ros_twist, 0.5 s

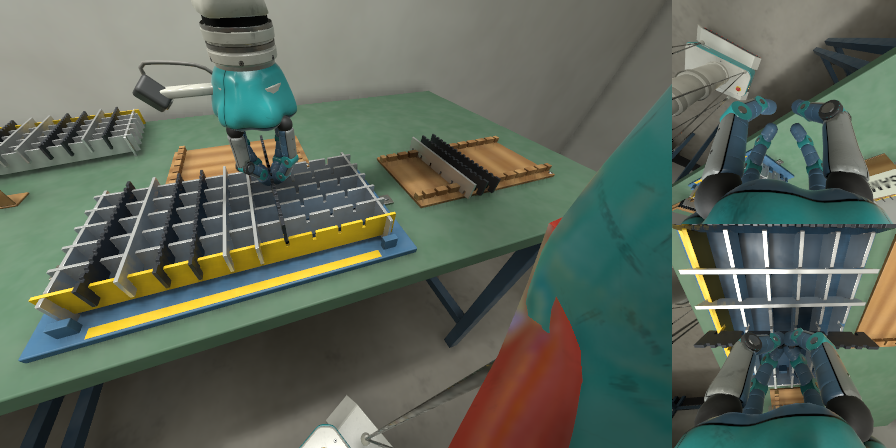R 392 -185 96, 6 -3 -100, 33 -94 5, 3, tips 0 -8 123, 8 0 122, 0 8 122, -8 0 123. L 381 370 165, 0 0 -100, 30 95 0, 27, tips 0 21 123, 20 0 123, 0 -20 123, -20 0 123. Base. Head -44 44. Camera 135 -57 268, 52 -50 -69, -70 -72 0

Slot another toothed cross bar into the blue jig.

right_twist: {linear: {x: -0.005, y: -0.004, z: -0.020}, angular: {x: 0.02, y: 0.03, z: 0.00}}
right_gripper: {position: 0.000}
right_thumb: {thumb_x: 0.000, thumb_y: 0.000, thumb_z: 0.000}
right_index: {index_x: 0.000, index_y: 0.000, index_z: 0.000}
right_middle: {middle_x: 0.000, middle_y: 0.000, middle_z: 0.000}
right_ring: {ring_x: 0.000, ring_y: 0.000, ring_z: 0.000}
left_twist: {linear: {x: 0.000, y: 0.000, z: 0.000}, angular: {x: 0.00, y: 0.00, z: 0.00}}
left_gripper: {position: 0.027}
left_thumb: {thumb_x: 0.000, thumb_y: 0.000, thumb_z: 0.000}
left_index: {index_x: 0.000, index_y: 0.000, index_z: 0.000}
left_middle: {middle_x: 0.000, middle_y: 0.000, middle_z: 0.000}
left_ring: {ring_x: 0.000, ring_y: 0.000, ring_z: 0.000}
cmd_vel: {linear: {x: 0.000, y: 0.000}, angular: {z: 0.000}}
head: {pan: 0.00, tilt: 0.00}
